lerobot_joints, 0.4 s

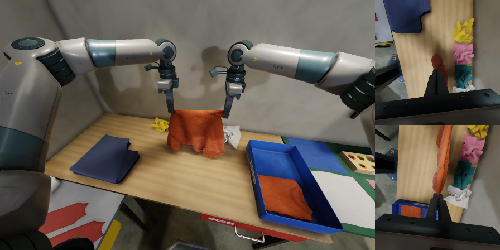R joints 104 23 -93 87 -77 94 -25, 645 -85 324, 0 0 -100, 100 0 0, 5. L joints 111 33 -103 91 -73 88 -34, 645 183 324, 0 0 -100, 100 -1 0, 3. Torso joints 742. Base. Camera 141 15 675, 75 12 -65, 16 -99 0
{"right_j1.pos": 104.4, "right_j2.pos": 22.7, "right_j3.pos": -92.6, "right_j4.pos": 87.3, "right_j5.pos": -77.3, "right_j6.pos": 93.5, "right_j7.pos": -25.2, "right_grip.pos": 4, "left_j1.pos": 110.8, "left_j2.pos": 32.9, "left_j3.pos": -102.7, "left_j4.pos": 91.5, "left_j5.pos": -73.1, "left_j6.pos": 88.5, "left_j7.pos": -33.8, "left_grip.pos": 2, "t1.pos": 741.5, "forward.pos": 0.0, "left.pos": 0.0, "turn_left.pos": 0.0}

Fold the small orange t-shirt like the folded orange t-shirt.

{"right_j1.pos": 100.4, "right_j2.pos": 25.1, "right_j3.pos": -94.6, "right_j4.pos": 94.8, "right_j5.pos": -80.9, "right_j6.pos": 89.0, "right_j7.pos": -20.6, "right_grip.pos": 3, "left_j1.pos": 107.0, "left_j2.pos": 35.1, "left_j3.pos": -104.4, "left_j4.pos": 98.8, "left_j5.pos": -77.3, "left_j6.pos": 83.5, "left_j7.pos": -29.0, "left_grip.pos": 4, "t1.pos": 741.1, "forward.pos": 0.0, "left.pos": 0.1, "turn_left.pos": 0.0}
